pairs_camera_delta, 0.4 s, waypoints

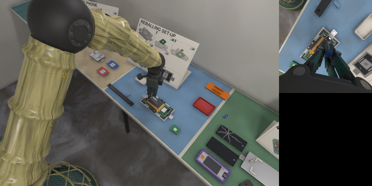R 72 -5 936, 0 59 81, 34 -76 55, 8. Base. Camera 856, -1 -58 -81

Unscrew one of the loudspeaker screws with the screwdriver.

position x=+1 y=-5 z=+5 rotation rx=+0.2 ry=-10.4 rz=-14.5 grip=-2 | base forward=+0 left=+0 turn_left=+0.0
